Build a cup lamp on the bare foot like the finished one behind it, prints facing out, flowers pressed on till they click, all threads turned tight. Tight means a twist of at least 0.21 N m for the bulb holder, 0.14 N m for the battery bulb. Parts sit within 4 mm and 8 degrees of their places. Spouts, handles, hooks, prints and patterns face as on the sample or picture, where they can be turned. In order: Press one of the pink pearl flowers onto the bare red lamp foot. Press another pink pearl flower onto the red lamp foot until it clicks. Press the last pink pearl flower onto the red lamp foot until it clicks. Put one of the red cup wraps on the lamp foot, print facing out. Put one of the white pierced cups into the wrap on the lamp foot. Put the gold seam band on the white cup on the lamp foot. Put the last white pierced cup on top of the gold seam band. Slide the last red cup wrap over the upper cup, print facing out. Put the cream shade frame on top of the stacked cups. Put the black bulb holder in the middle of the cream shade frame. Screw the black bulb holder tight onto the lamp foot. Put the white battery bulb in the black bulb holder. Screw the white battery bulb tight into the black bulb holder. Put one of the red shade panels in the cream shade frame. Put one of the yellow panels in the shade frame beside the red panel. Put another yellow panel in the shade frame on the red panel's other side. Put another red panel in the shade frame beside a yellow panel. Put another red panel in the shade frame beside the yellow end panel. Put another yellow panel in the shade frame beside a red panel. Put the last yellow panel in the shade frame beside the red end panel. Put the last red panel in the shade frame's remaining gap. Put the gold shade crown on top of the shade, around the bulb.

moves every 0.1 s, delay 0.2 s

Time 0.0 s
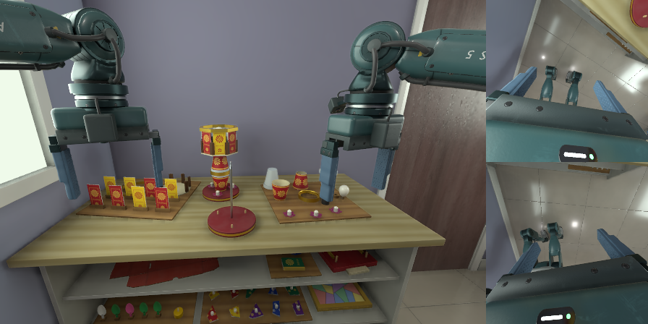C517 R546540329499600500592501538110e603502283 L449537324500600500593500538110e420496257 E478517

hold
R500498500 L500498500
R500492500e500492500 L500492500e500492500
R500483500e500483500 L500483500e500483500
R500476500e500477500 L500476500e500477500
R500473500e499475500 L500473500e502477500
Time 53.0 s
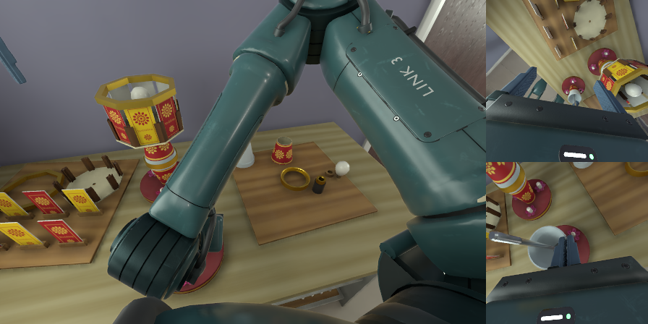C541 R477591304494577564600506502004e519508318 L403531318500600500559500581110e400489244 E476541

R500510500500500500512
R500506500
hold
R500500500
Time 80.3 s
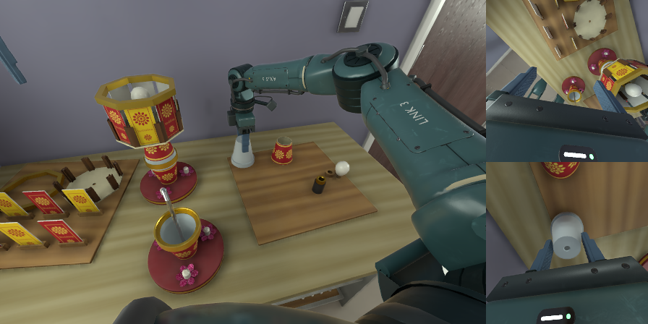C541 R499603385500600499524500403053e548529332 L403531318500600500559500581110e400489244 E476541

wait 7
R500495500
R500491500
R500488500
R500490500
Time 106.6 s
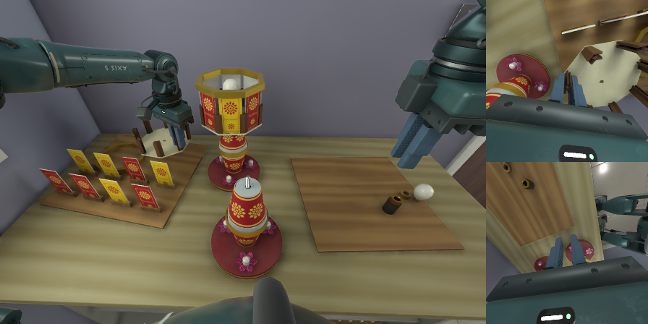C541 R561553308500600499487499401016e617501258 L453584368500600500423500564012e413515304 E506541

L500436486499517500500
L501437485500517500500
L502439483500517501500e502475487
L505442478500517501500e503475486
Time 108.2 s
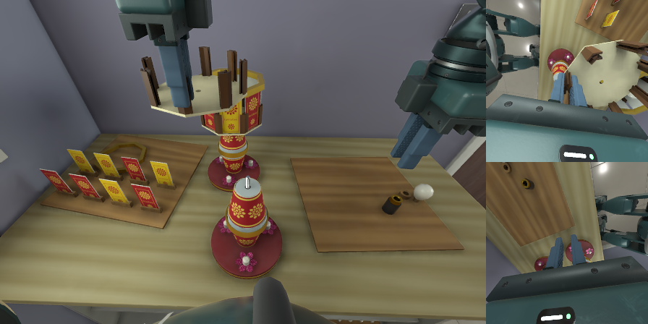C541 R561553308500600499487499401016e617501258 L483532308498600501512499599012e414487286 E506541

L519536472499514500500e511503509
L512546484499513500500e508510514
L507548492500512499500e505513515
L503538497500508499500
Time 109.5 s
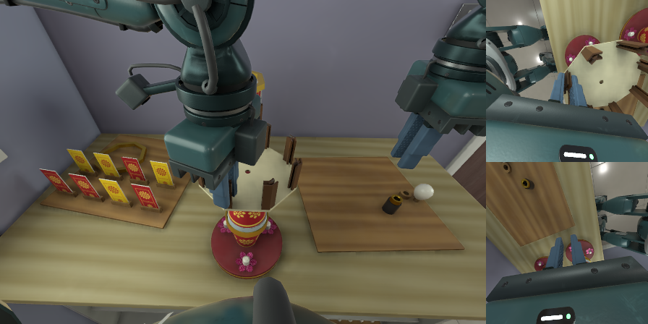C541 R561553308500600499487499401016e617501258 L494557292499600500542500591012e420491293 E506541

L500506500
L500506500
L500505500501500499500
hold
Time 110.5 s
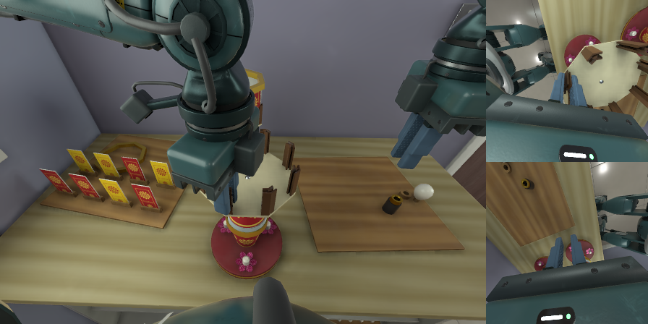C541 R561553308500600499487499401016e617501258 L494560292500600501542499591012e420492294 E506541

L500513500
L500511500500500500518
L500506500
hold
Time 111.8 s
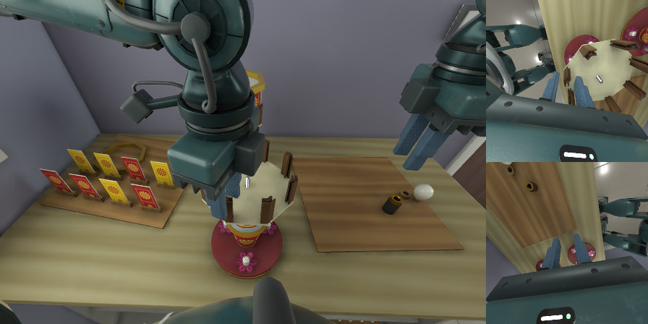C541 R568558313500600499490499401035e620506258 L493556292500600501542499591030e418491292 E506541

R536545523500493500500 L451501514509513495500
R536547523501494500500 L448516520512516493500
R535548523501494500500 L454532526512517492500
R533547521501494499500e501516508 L465543530511517491500
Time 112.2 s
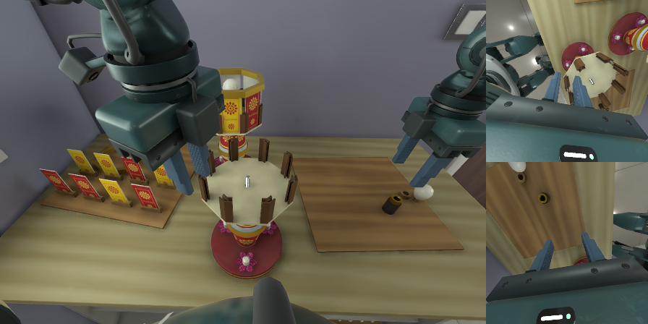C541 R582576322499600499499499400055e623516260 L478552297507599511554487583016e395501284 E506541

R529545519500495499500 L478551533511518490500
R524540516500496500500 L489555532511518490500e473546482
R516530511501497500500e501520506 L502558525510517489500e484535489
R510520506 L513560515509517488500
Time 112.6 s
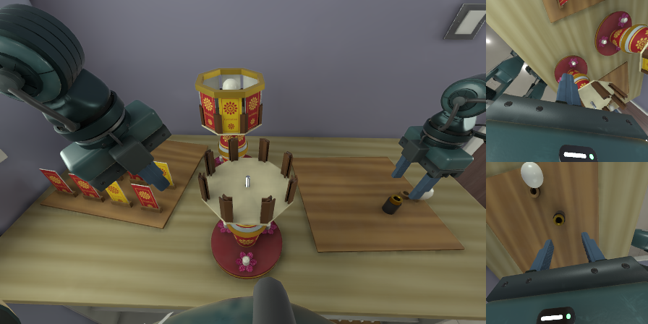C541 R596597332500600499507499400055e623523264 L465573311528593524571463560000e378523275 E506541

R504510502 L524559502508518488500
L532555491508517488500
L538547482506516488500
L538537478504514489500
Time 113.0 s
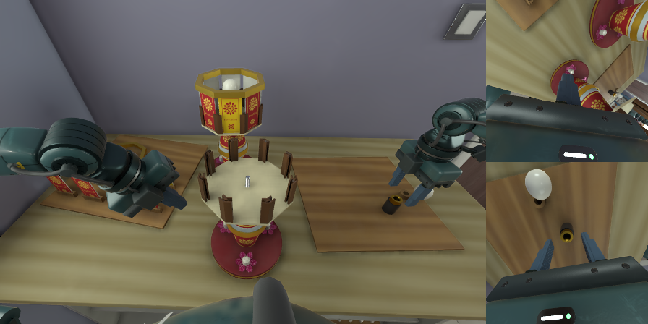C541 R599602333500600500508500400055e624527265 L472595314547585525575447539000e377535277 E506541

L531527481502509492500
L521519487
L510513493e508509510
L504511497500500500500e505505506
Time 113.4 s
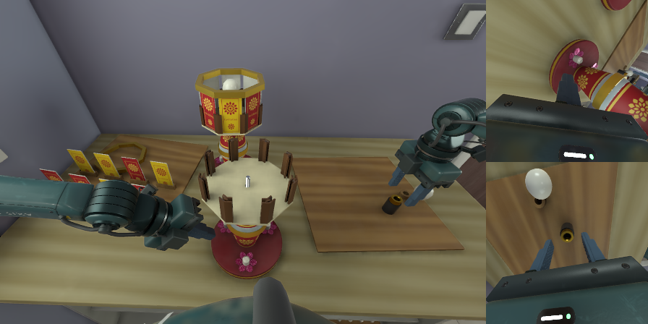C541 R599602333500600500508500400055e624527265 L486609306561576520572435524000e382543284 E506541

hold
L501502500
hold
hold
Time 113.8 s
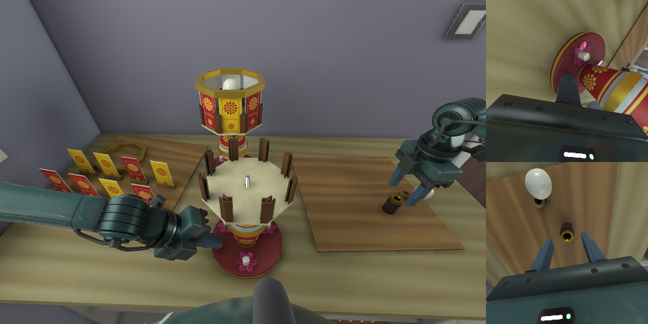C541 R599602333500600500508500400055e624527265 L487612305561576521572435524000e383544286 E506541

hold
L500502500
L500504500
L500505500
L500505500
hold
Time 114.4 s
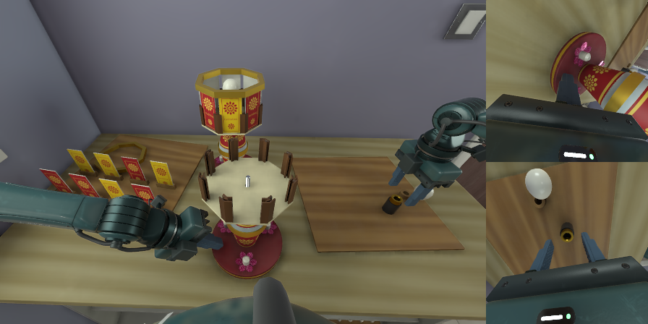C541 R599602333500600500508500400055e624527265 L487613305561576520572435524000e383545286 E506541

R500501500
hold
L500505500
R500501500500500500483
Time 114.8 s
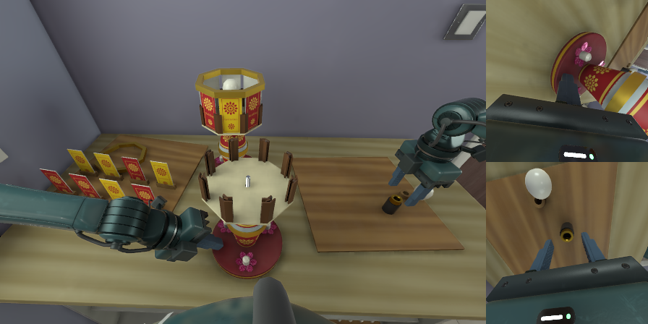C541 R599602333500600501508501400055e624527265 L487613305562576521572435523000e383545286 E506541

R500507501 L500506500
R500515501499500500500
R500521500 L500505500
R500522500
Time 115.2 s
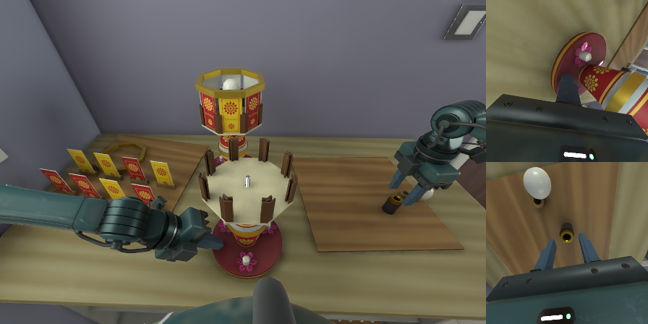C541 R599605333500600500508500400038e623528266 L487613305562576521572435523000e383545286 E506541

R500521500
R500516501
R500510500
hold
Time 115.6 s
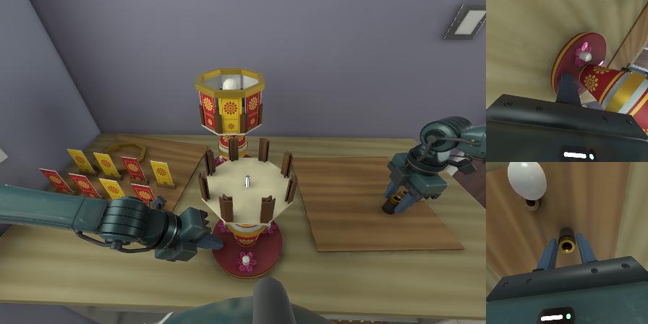C541 R599613333500600500508500400038e623531268 L487613305562576521572435523000e383545286 E506541

hold
R500500500500500500489
hold
hold
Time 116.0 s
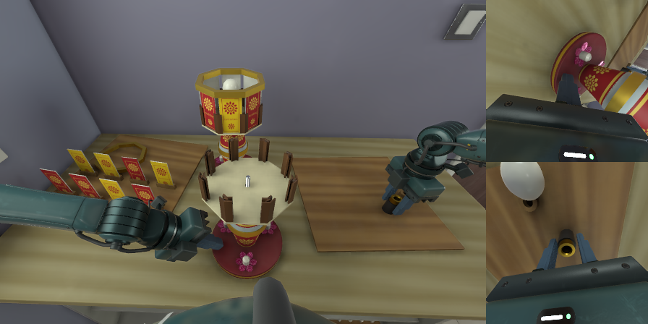C541 R599614333500600500508500400035e623532268 L487613305562576521572435523000e383545286 E506541

hold
hold
R500500501500500500493
R500500501500500500504
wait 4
R500492500
R499481500500498500500
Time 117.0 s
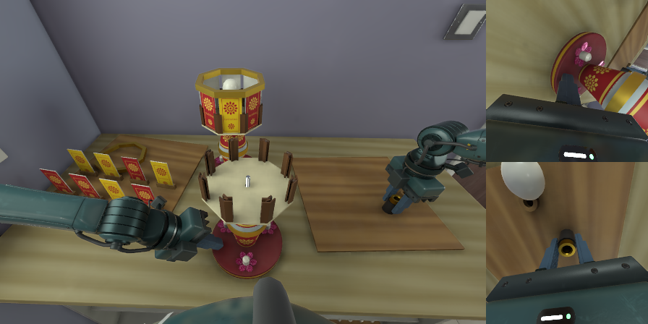C541 R599614333500600500508500400031e623532268 L487613305562576521572435523000e383545286 E506541

R495466499500490500500
R490456498500482500500
R482448496500474500500e499479495
R474446494499469500500e497477496
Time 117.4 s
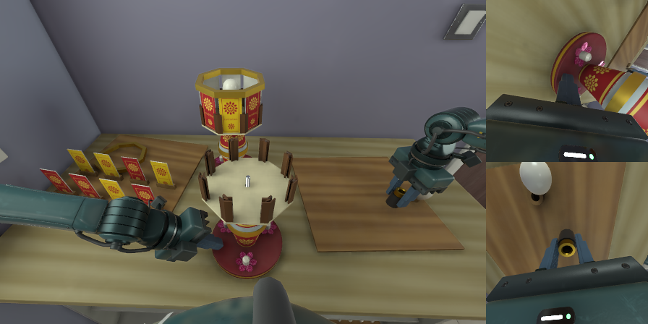C541 R597602333500600500521500402031e624528265 L487613305562576521572435523000e383545286 E506541

R466447493499467500500e494479501
R462450492499467500500e492481504
R458453491500466500500e489480507
R455456490500466501500e487481509
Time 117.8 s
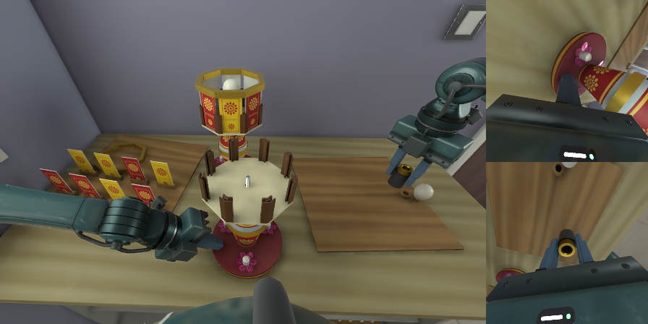C541 R581577329500600500568500426031e622519265 L487613305562576521572435523000e383545286 E506541

R453460490499467501500e484481512
R451463490499468500500e480480515
R447466489500467500500e477480517
R445470488500466500500e474482518
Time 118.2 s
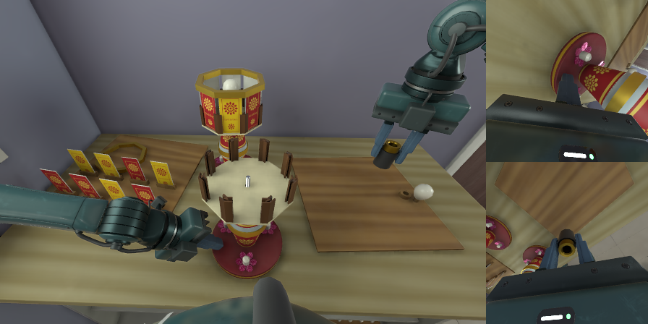C541 R564562325500600500592500461031e615511270 L487613305562576521572435523000e383545286 E506541

R443474487500466501500e471484519
R441478487499466501500e467485521
R441484487499467500500e464487522
R440490487500468500500e461490523
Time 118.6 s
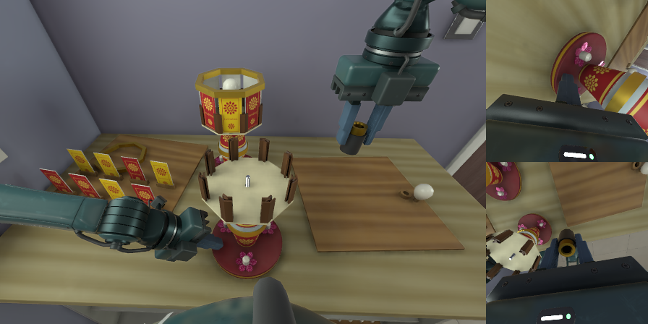C541 R540550319499600500600501510031e603503278 L487613305562576521572435523000e383545286 E506541

R438497487500467501500e458494523
R439503487500467501500e457498522
R446512489500471501500e460503520
R456519491500476500500
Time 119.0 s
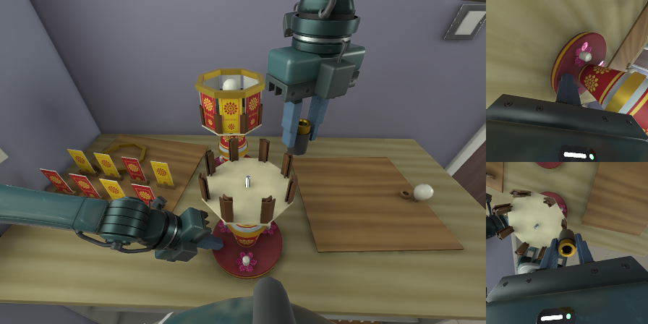C541 R515548313499600499584501554031e585500287 L487613305562576521572435523000e383545286 E506541

R472521494500486500500
R486518498500495501500
R496511500
R499504500
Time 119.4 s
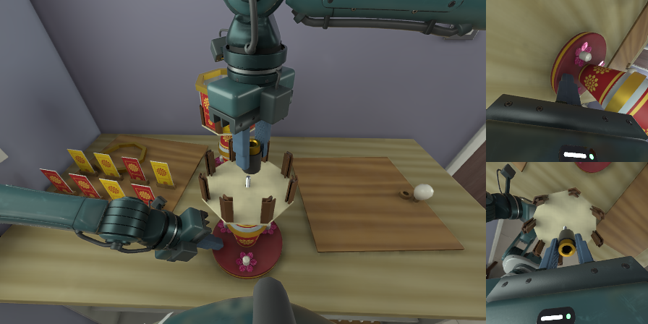C541 R502556310499600499569501572031e575503292 L487613305562576521572435523000e383545286 E506541

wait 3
R501500501
hold
R501500502
hold
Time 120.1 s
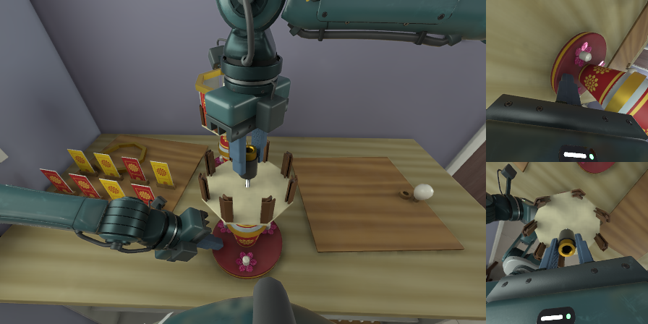C541 R501557310499600499569501572031e575504293 L487613305562576521572435523000e383545286 E506541

hold
R500500500
hold
R500502500
R500504500
R500506500
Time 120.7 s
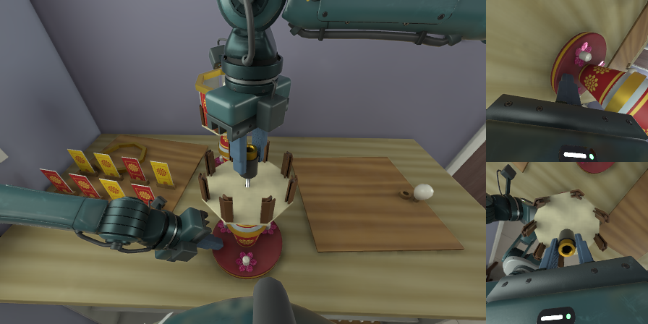C541 R502557310499600499569501572031e575504293 L487613305562576521572435523000e383545286 E506541

R500506500
R500506500
R500505500501500501500
R500505500
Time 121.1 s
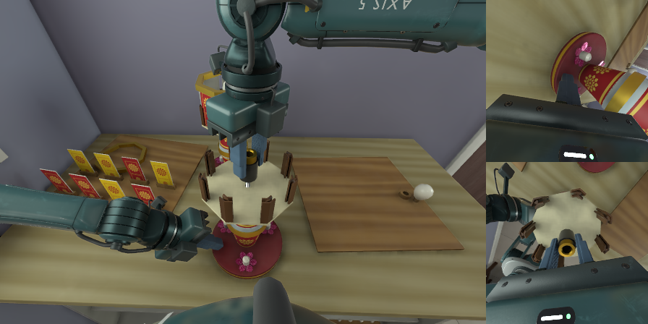C541 R502559310499600499570501572031e575505293 L487613305562576521572435523000e383545286 E506541

R500506501500500500500
R500506501
R500506501
R500505500
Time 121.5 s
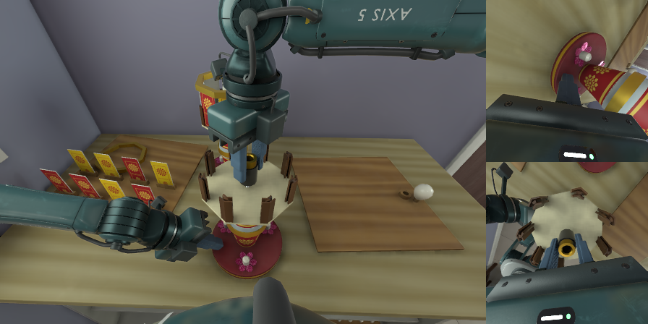C541 R502562310498600500570501572031e576506294 L487613305562576521572435523000e383545286 E506541

R500505500
hold
hold
hold
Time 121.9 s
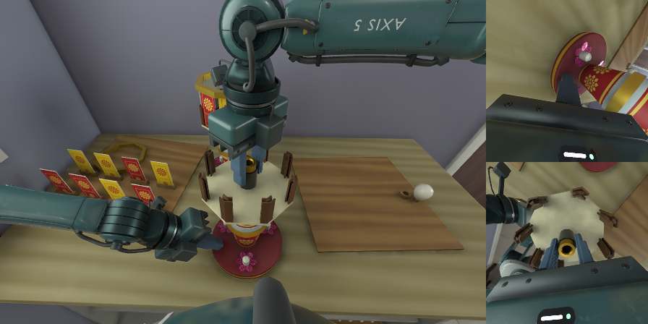C541 R502564310499600500570501572031e576507294 L487613305562576521572435523000e383545286 E506541

R499500500500524500492e497491496
R499500500499548500500
R499500501499559500500e494483492
R499500501499560500500
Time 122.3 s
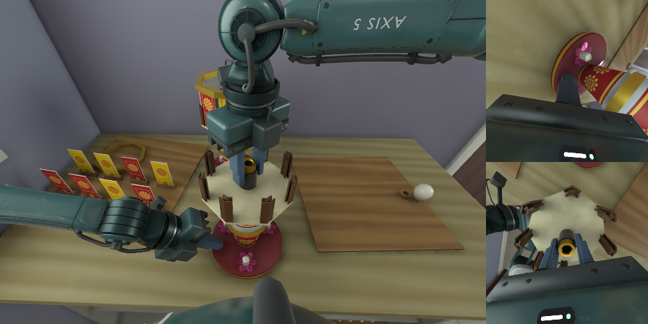C541 R501564310499600500589501545031e575504293 L487613305562576521572435523000e383545286 E506541

R499500501500561500500
R499500501500560500500e493482490
R500500501500561500500
R500500501500561500500e491481488
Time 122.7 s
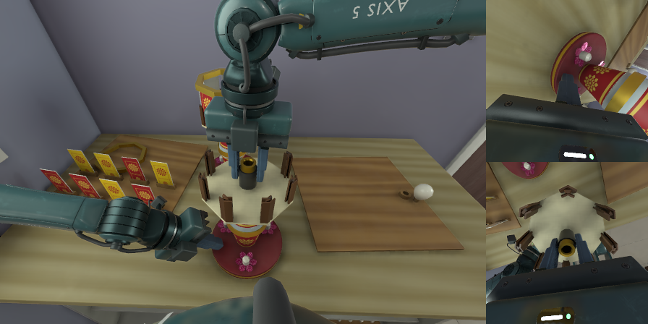C541 R501564310500600500592500461031e572497289 L487613305562576521572435523000e383545286 E506541

R500500501500561500500
R500500501500561500500e489481486
R500500501500561500500
R500500501500560500500
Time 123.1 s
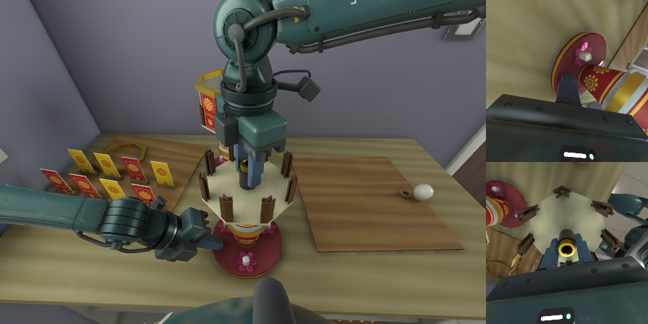C541 R501564310500600499529499404031e569489284 L487613305562576521572435523000e383545286 E506541

R500500501500560500500e486482484
R500500501500560500500
R500500500500561500500
R501500500500560500500e481483481
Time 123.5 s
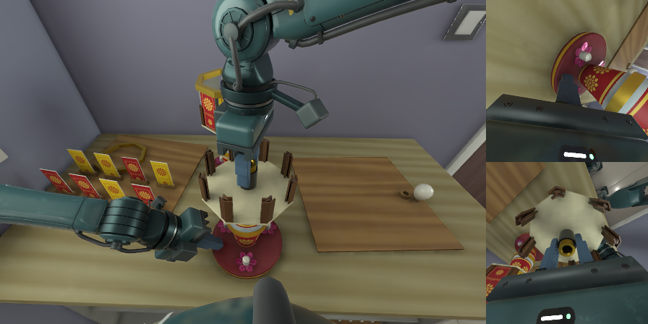C541 R501564310500600499446499416031e563482277 L487613305562576521572435523000e383545286 E506541

R500500500500560500500e482486482
R500500500500561500500e489492489
R500500500500561500500e497498497
R500500500500560500500e502500501
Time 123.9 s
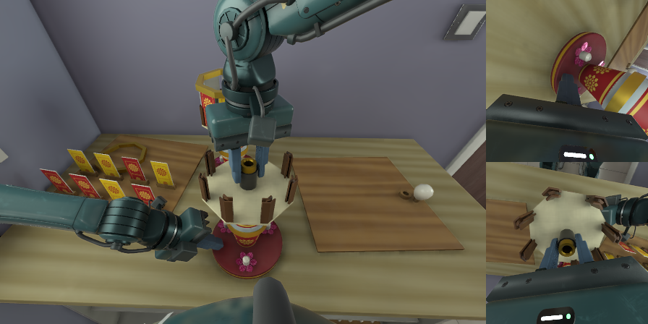C541 R501564311499600499401499488031e557477271 L487613305562576521572435523000e383545286 E506541

R500500500500561500500e502500500
R500500500500560500500e501500500
R500500500500560500500e500499499
R500500500500557500500e500500499
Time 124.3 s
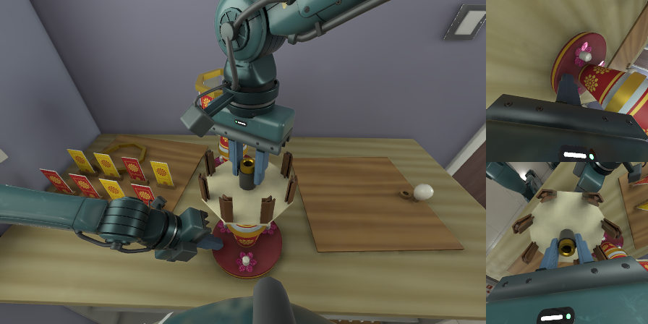C541 R501564310499600499426500568031e557477271 L487613305562576521572435523000e383545286 E506541

R500500500500537500500
R500500500500515500500
hold
hold
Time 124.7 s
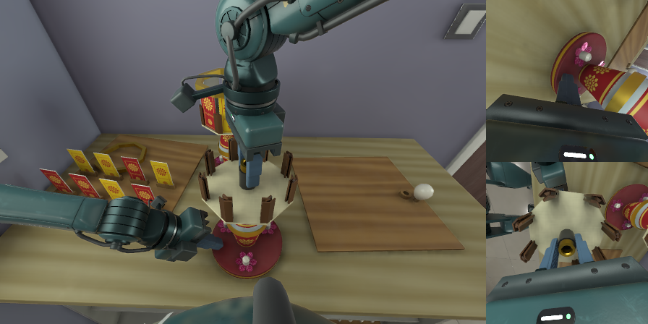C541 R502564310499600499472500596031e557476270 L487613305562576521572435523000e383545286 E506541

R499500500500500500510
R499500500500500500508
R500500501
hold
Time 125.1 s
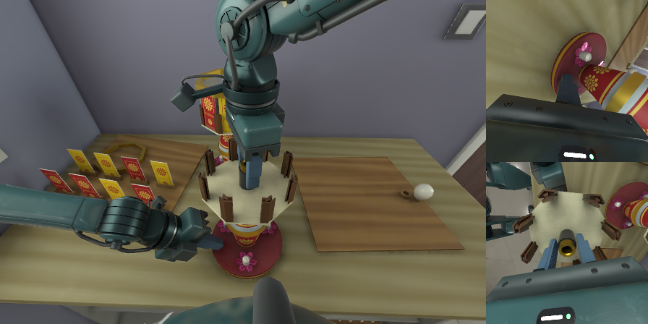C541 R501564310499600500472500596040e557476270 L487613305562576521572435523000e383545286 E506541

R501501501500496500500
R500501500500475500500
R500501500500453500500
R500500500500441500500
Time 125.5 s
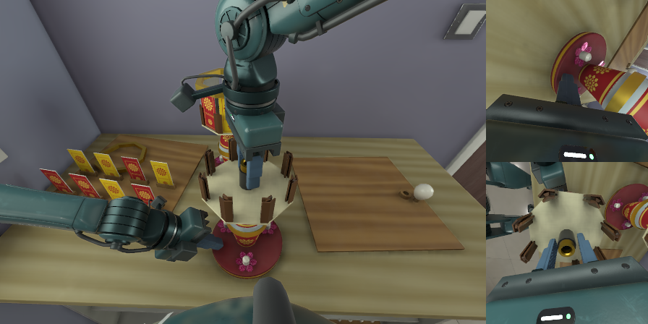C541 R501564310499600500459500591039e558477272 L487613305562576521572435523000e383545286 E506541

R500500500500440500500
R500500501500440500500
R500500501500439500500
R500500500500439500500
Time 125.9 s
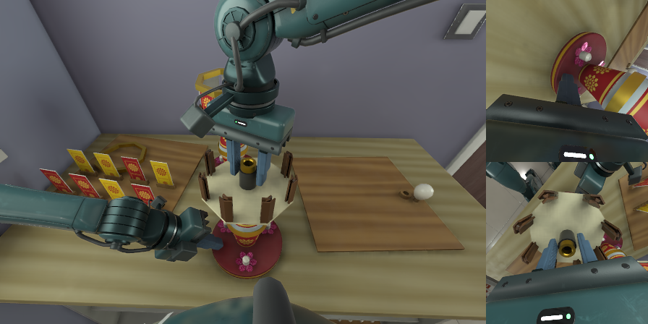C541 R501564310499600499402499518039e566484280 L487613305562576521572435523000e383545286 E506541

R500501500500439500500
R500501500500439500500
R500501501500440500500e507516511
R500500500500439500500
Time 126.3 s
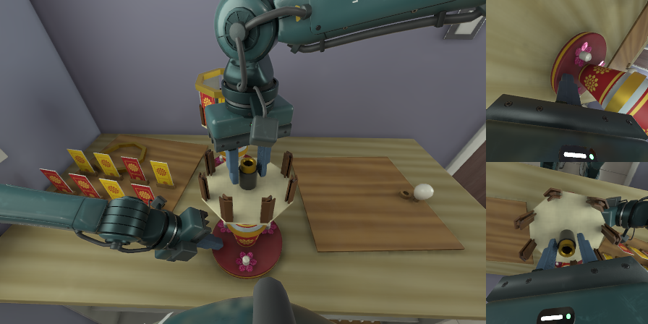C541 R501564310499600499423499436039e571493286 L487613305562576521572435523000e383545286 E506541

R500500500500439500500
R500501500500439500500
R500501501500439500500e504516509
R500500500500438499500
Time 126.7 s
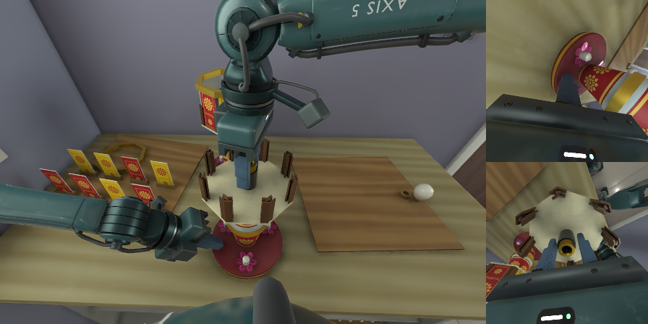C541 R501564310500600499489499401039e574500291 L487613305562576521572435523000e383545286 E506541

R500500500500439499500
R500501500499438500500
R500501501499439500500e503514506
R500500501500439500500
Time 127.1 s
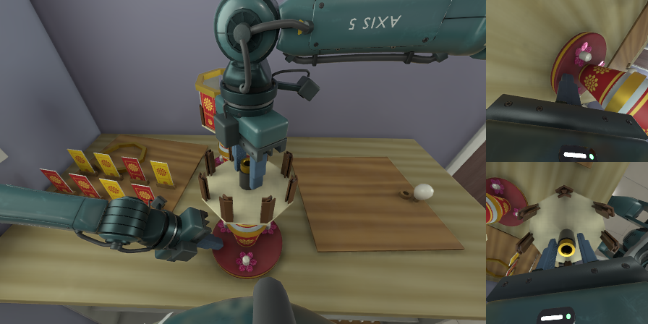C541 R501564310500600500570500428039e575507294 L487613305562576521572435523000e383545286 E506541

R500500500500444500486
R501501500500464500500
R500500501500485500500
R500500501
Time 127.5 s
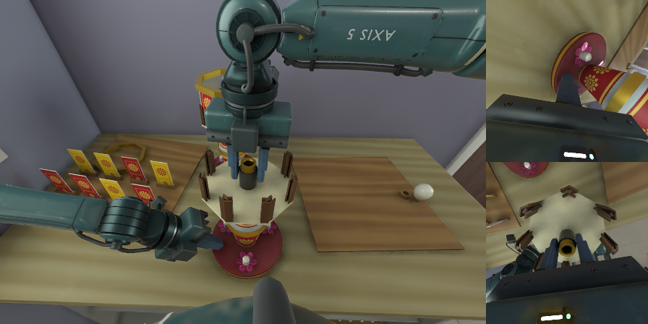C541 R501564310500600500600500495032e575512296 L487613305562576521572435523000e383545286 E506541

R500500501500504500500
R500500501500523500492
R500500501500543500500e499488495
R500500501500554500500
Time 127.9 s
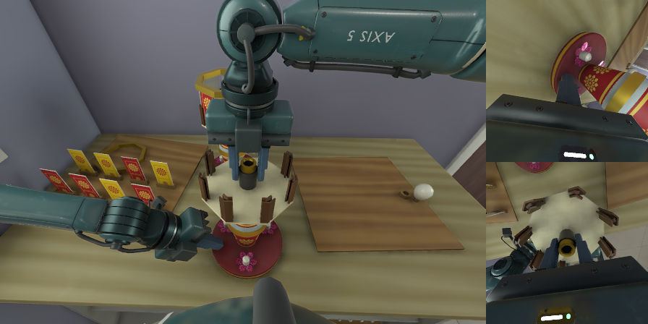C541 R501564310500600500599500485031e575511296 L487613305562576521572435523000e383545286 E506541

R500500501500557500500
R500500501500556500500
R500500501500556500500e498484493
R501501501500556500500
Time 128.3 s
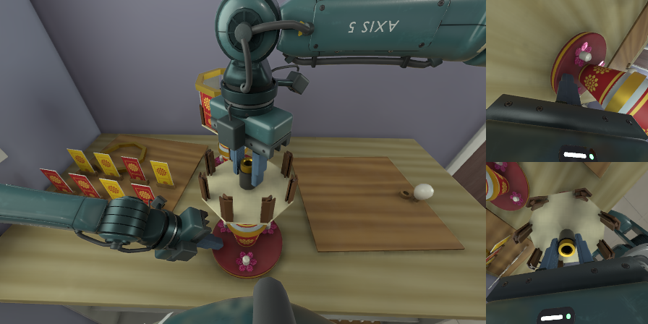C541 R501564310500600499559499419031e575506294 L487613305562576521572435523000e383545286 E506541

R501501500500556500500
R501501500500556500500e496484491
R501501500500556500500
R501501500500556500500
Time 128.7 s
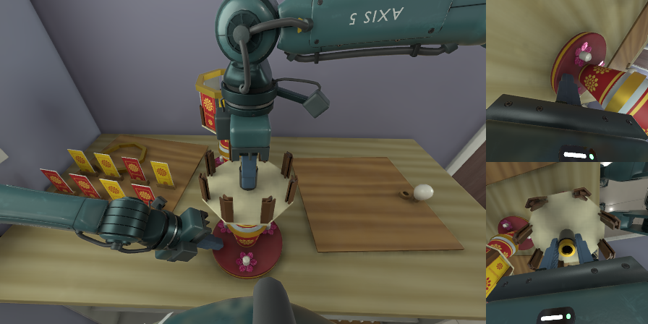C541 R501564310500600499483499402031e573500291 L487613305562576521572435523000e383545286 E506541

R501501500500556500500
R501501500500557500500e492482488
R500501500500555500500
R500501500500555500500
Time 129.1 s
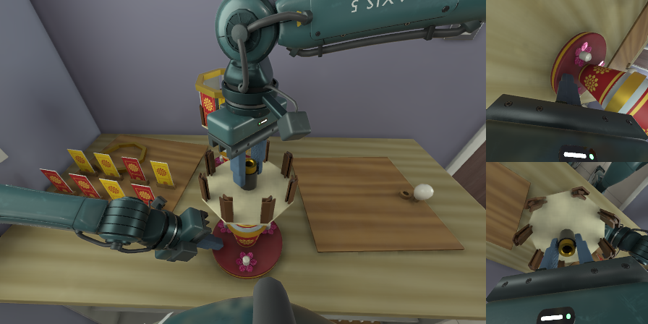C541 R501564310499600499416499445031e571493286 L487613305562576521572435523000e383545286 E506541

R500501499500557500500
R500501499500556500500e487481485
R500501499500555500500
R500501499500555500500
